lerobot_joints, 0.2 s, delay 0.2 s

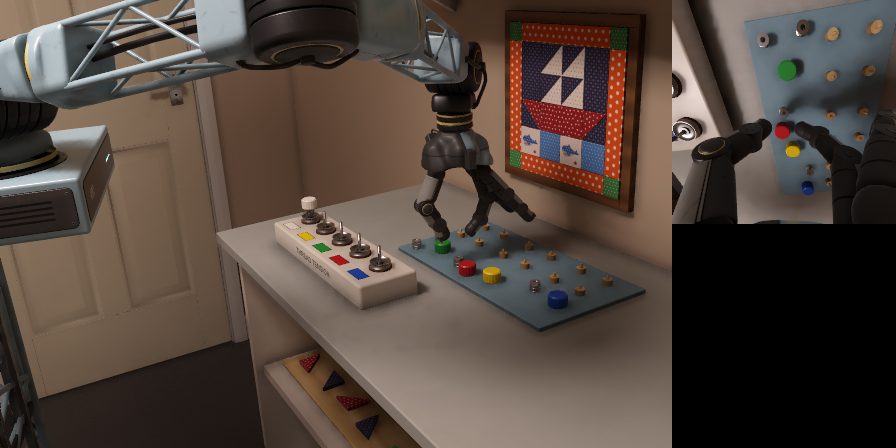R joints 39 78 73 98 -80 72 50, 753 54 84, 0 0 -100, 100 8 0, 30, tips 0 -29 176, 30 120 161, 0 25 178, -30 121 160. Torso joints 569. Base. Camera 351 -1066 541, 15 93 -35, 98 -19 -8
{"j1.pos": 39.5, "j2.pos": 77.9, "j3.pos": 72.6, "j4.pos": 97.9, "j5.pos": -80.0, "j6.pos": 71.5, "j7.pos": 50.3, "grip.pos": 20, "thumb_x.pos": 0.0, "thumb_y.pos": -28.6, "thumb_z.pos": 175.8, "index_x.pos": 30.3, "index_y.pos": 119.9, "index_z.pos": 161.3, "middle_x.pos": 0.0, "middle_y.pos": 24.6, "middle_z.pos": 178.0, "ring_x.pos": -30.3, "ring_y.pos": 121.4, "ring_z.pos": 160.0, "t1.pos": 568.6, "forward.pos": 0.0, "left.pos": 0.0, "turn_left.pos": 0.0}

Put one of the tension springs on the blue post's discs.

{"j1.pos": 39.3, "j2.pos": 78.3, "j3.pos": 71.8, "j4.pos": 97.9, "j5.pos": -80.6, "j6.pos": 70.7, "j7.pos": 50.5, "grip.pos": 20, "thumb_x.pos": 0.0, "thumb_y.pos": -28.7, "thumb_z.pos": 176.2, "index_x.pos": 30.3, "index_y.pos": 122.6, "index_z.pos": 158.4, "middle_x.pos": 0.0, "middle_y.pos": 26.0, "middle_z.pos": 178.4, "ring_x.pos": -30.3, "ring_y.pos": 125.0, "ring_z.pos": 156.8, "t1.pos": 568.6, "forward.pos": -0.1, "left.pos": 0.0, "turn_left.pos": 0.0}
